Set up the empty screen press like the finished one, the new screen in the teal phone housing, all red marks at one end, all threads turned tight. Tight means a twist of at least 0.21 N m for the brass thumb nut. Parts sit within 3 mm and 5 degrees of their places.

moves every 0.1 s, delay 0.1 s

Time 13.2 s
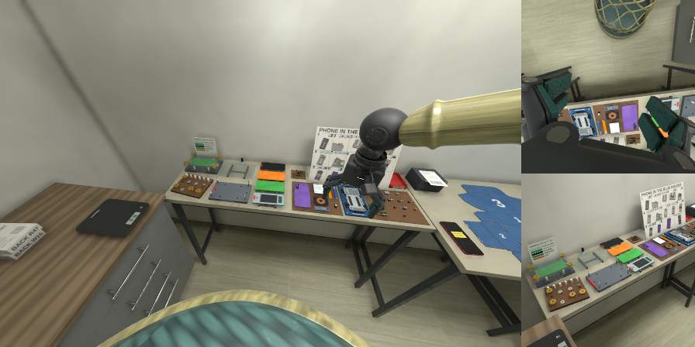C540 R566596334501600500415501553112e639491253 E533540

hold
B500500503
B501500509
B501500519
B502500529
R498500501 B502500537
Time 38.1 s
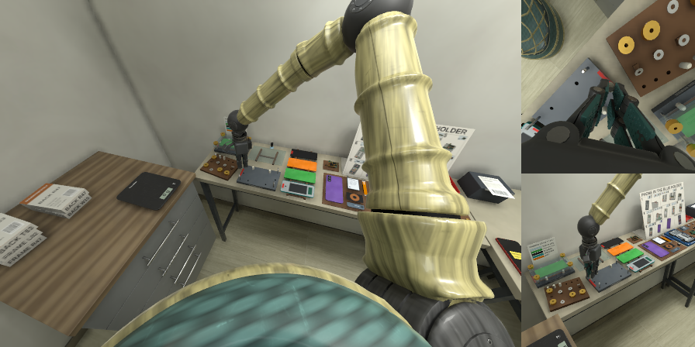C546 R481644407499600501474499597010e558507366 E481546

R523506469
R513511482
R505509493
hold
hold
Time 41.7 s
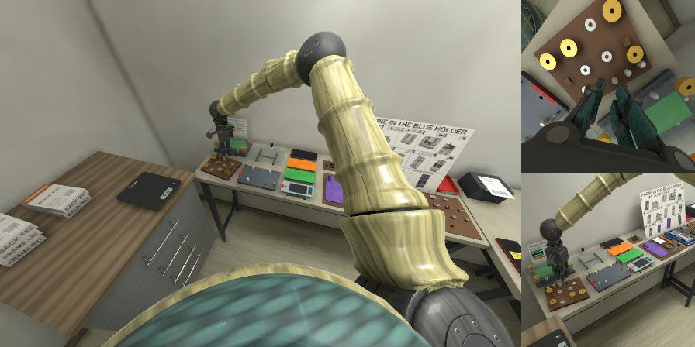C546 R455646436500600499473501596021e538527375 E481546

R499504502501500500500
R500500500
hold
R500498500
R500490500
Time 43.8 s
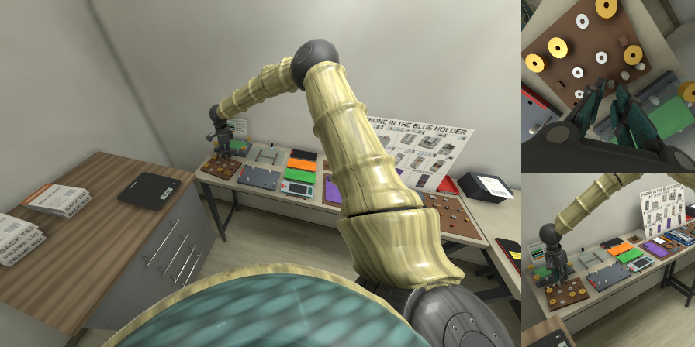C546 R454651437500600500473500596021e535531376 E481546

R499505500
R500502499
hold
hold
R500499500500501500480
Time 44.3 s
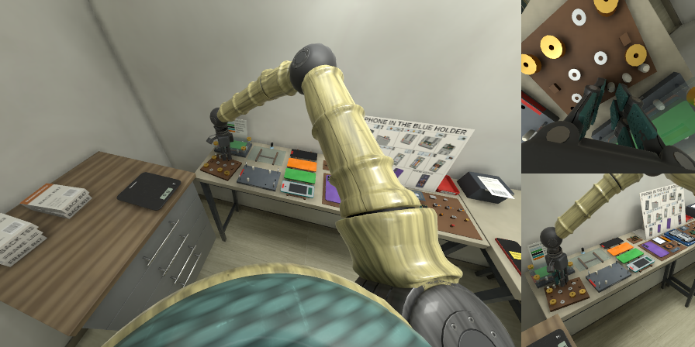C546 R454654437500600500473500596021e535533377 E481546

hold
R499500500500500500500
hold
R500500500
hold
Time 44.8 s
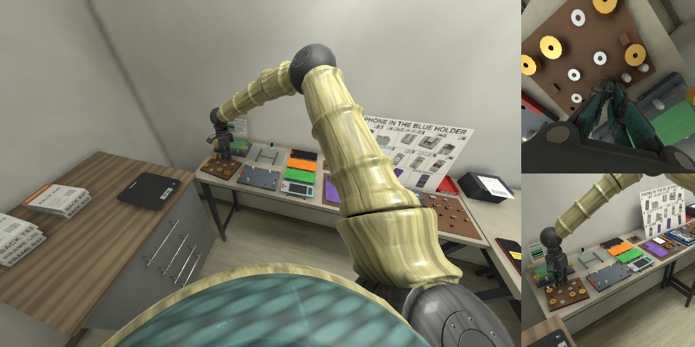C546 R454654437500600500474500597010e535533377 E481546

hold
R500492500
R501483499
R507474493500498500500
R516470486500495500500e521472491
R531479475500492500500e533469490
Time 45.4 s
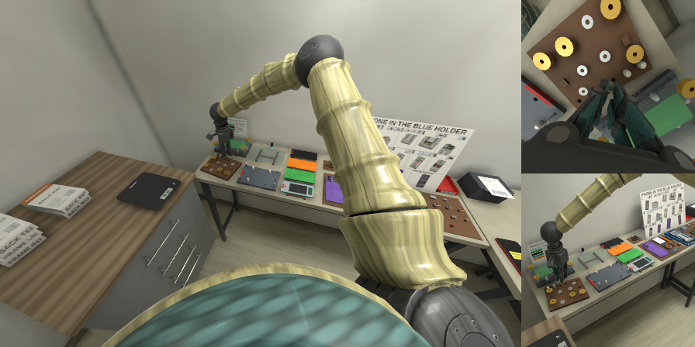C546 R456646435500600500472500596010e538529375 E481546

R542492465500489500500e542472490
R548499461499487500500e547477490
R549500461499487499500e547480489
R549500461499487499500e546481487
R548500460499487499500
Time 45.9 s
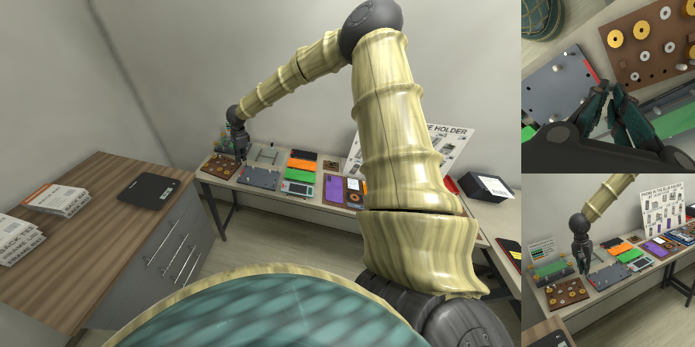C546 R479643417500600501452499588010e559514370 E481546

R549500460499487499500
R549500460499487499500
R547501462499487500500e544489482
R543503465500489500500e538491483
R529509475500492499500
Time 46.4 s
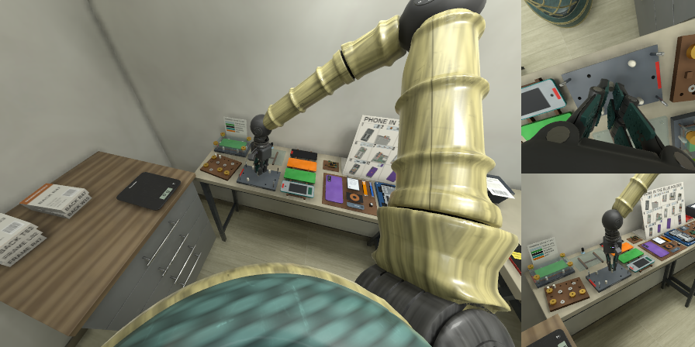C546 R504643397499600501433499574010e584506361 E481546

R515514487499496499500
R505512496
hold
hold
hold
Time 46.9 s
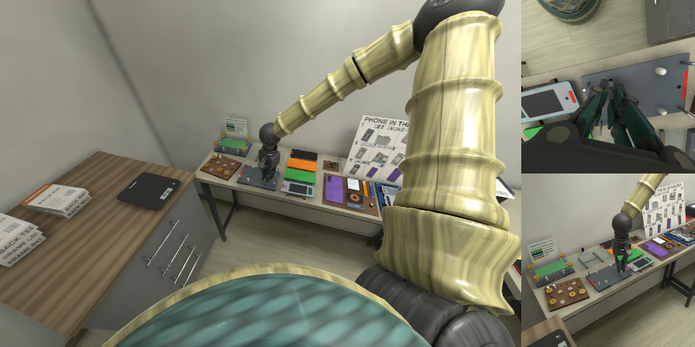C546 R511647391500600500429500571010e590507360 E481546

hold
hold
R499506500
R499512500
R499513500
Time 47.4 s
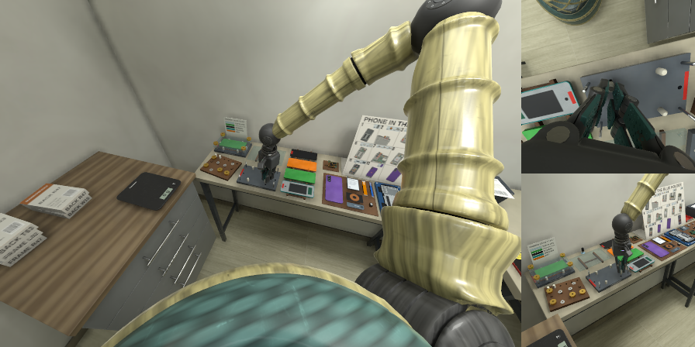C546 R510649392500600500429500571010e590507360 E481546

R499511500
R500508500
R500508500
R500507500
hold
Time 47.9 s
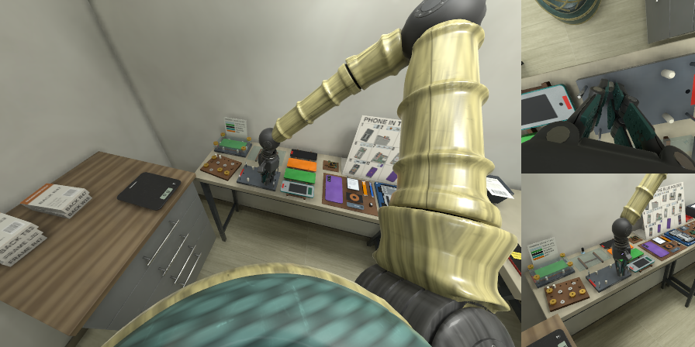C546 R510653392500600500429500571010e588510363 E481546

hold
R500507500
R500509500
R500506500
R500501500500500499510
R500500500
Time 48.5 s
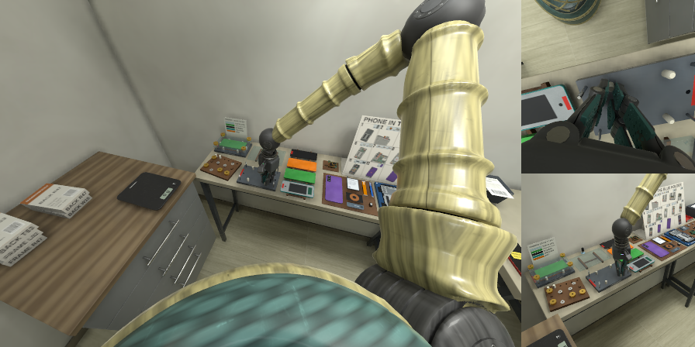C546 R510653392499600500429500571011e588510363 E481546

hold
hold
R500497499
R500489500
R497479502e503489492
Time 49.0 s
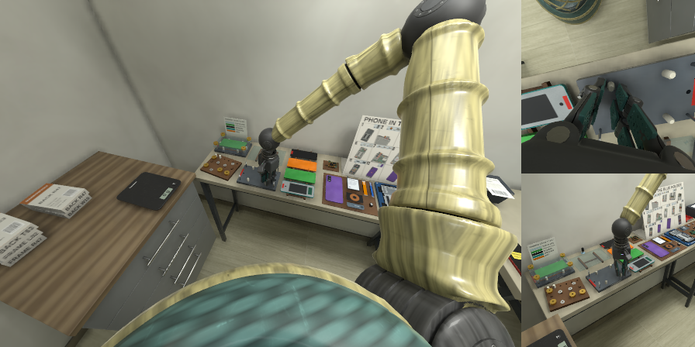C546 R511653392500600500429500571021e588510362 E481546

R485474511500503500500
R470475522500507500500
R457485533500510500500
R451495539500511500500
R449501540500512500500e450512518
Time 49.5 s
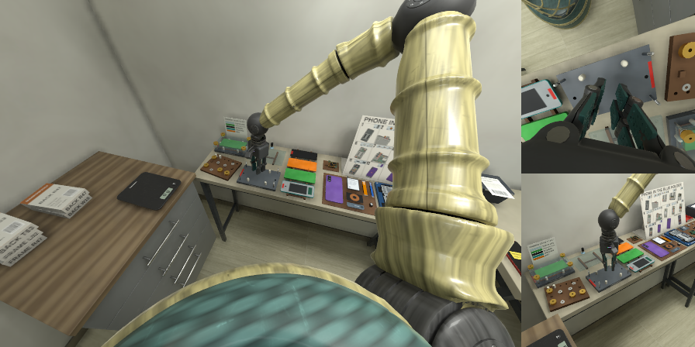C546 R497642402500600500437500578021e582507363 E481546

R449501539501513500500
R448500539501513500500
R448500540501512500500
R448501541501512501500e451523512
R449502540501512501500e450525510
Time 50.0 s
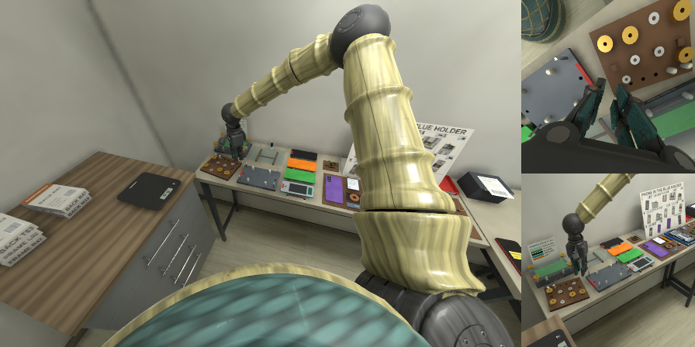C546 R469642423501600499457501590021e555516371 E481546

R451503538501512500500e451528508
R455506535501511500500e454530507
R471514523501507501500e468525505
R488519511501503501500
R498513503
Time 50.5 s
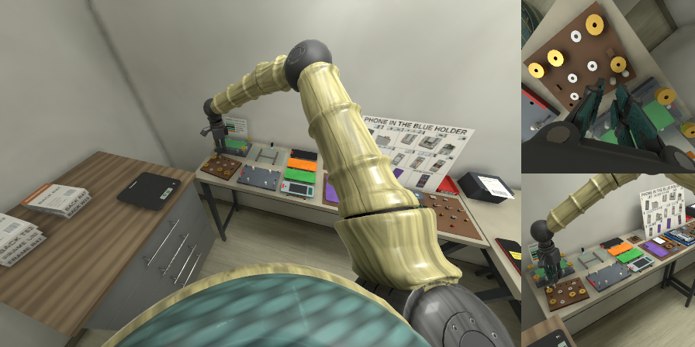C546 R448646440500600499473501596021e532531375 E481546

R500504501
R500501500501500500500
hold
R500501500
R500506500
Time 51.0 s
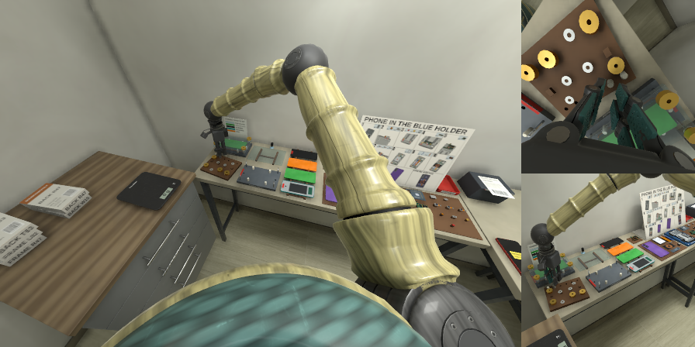C546 R447648440500600500473500596021e530533376 E481546

R500511499
R500513499
R500511500
R500506500
hold
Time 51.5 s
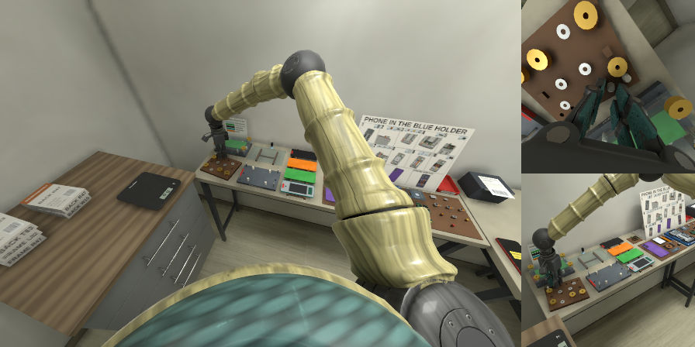C546 R447654440500600500473500596021e529536377 E481546

hold
R500500500500500500480
hold
hold
hold
hold
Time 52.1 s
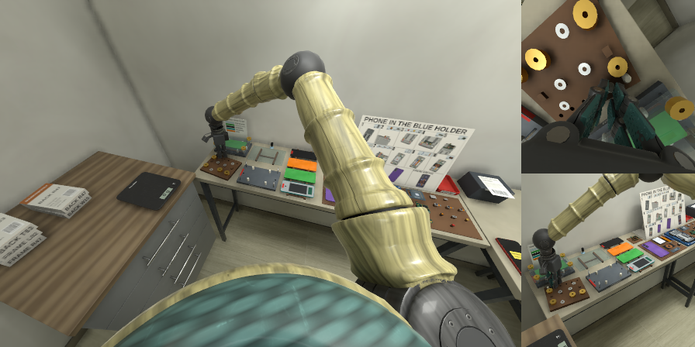C546 R447654440500600500473500596011e529537377 E481546

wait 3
R500499499
hold
R500499500
hold
hold
R500492500
R502484498
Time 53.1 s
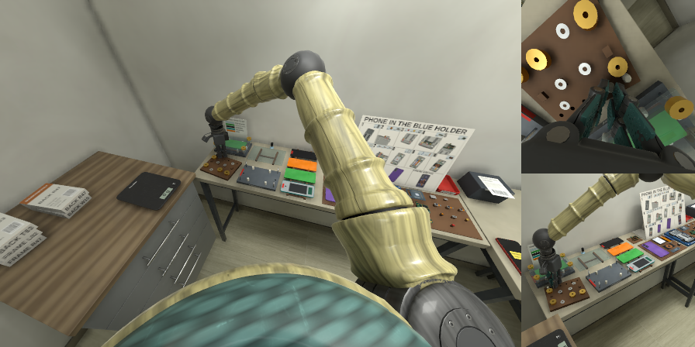C546 R447654440500600500473500596010e529537377 E481546

R510478491
R520478481
R532484471e530465491
R540492463
R544497459
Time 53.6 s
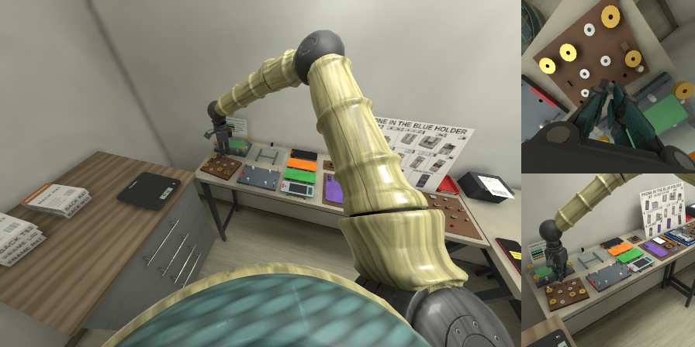C546 R456645433500600501473499596010e538525374 E481546

R545498459e537470487
R544498460
R539499463
R528506473
R515511486
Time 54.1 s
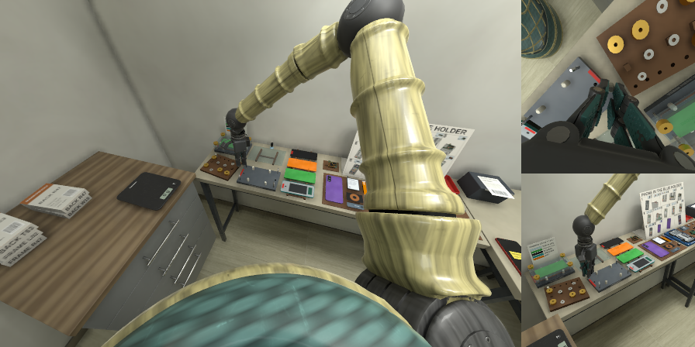C546 R479644412499600501473499596010e558509367 E481546

R505509495
R501503499
hold
hold
R500507500
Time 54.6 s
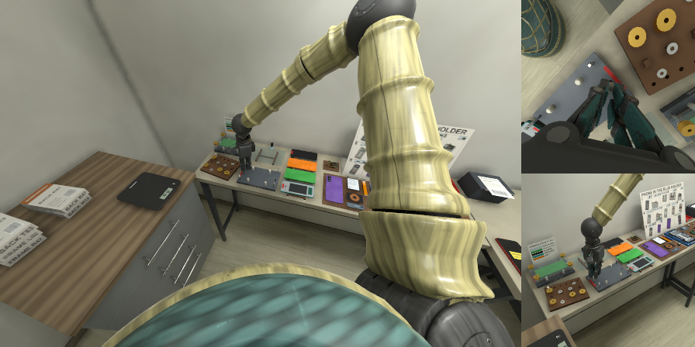C546 R483647409500600500473500596010e560509367 E481546

R500513500
R501513500
R500509500
R500508500
R500510499e492502501
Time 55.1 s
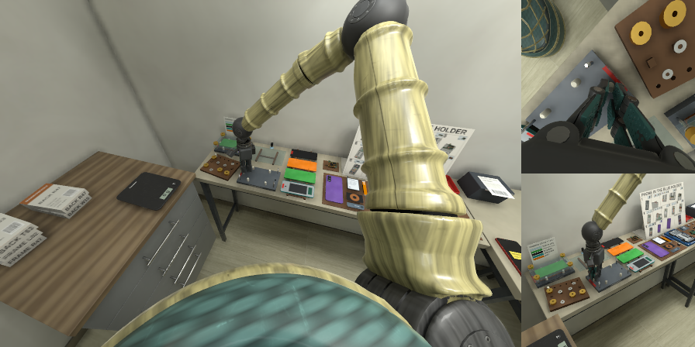C546 R483651409500600500473500596010e559511369 E481546

R500508499500500500500e493501501
Re496501501
hold
hold
R500507499
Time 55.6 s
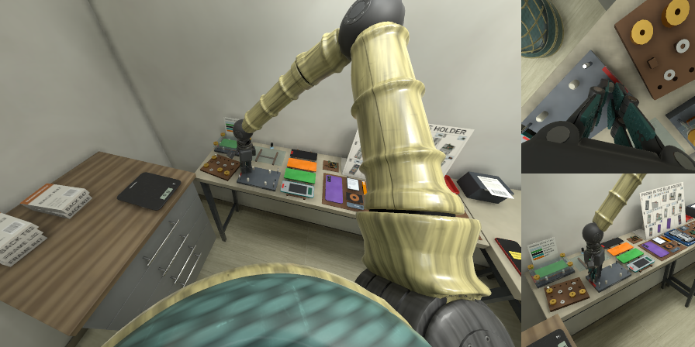C546 R483653409499600501474499596010e558511369 E481546

R500509499
R500504499
R500499499500500499510
R500498499
hold
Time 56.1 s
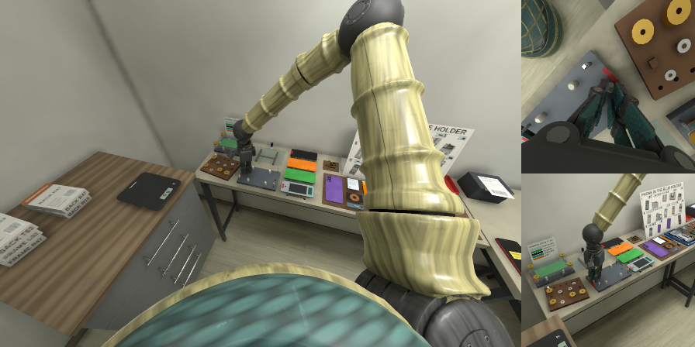C546 R483653409499600501474499596013e558511369 E481546

hold
R500498500
R500489500
R498479501500499500500
R490469507500494500500
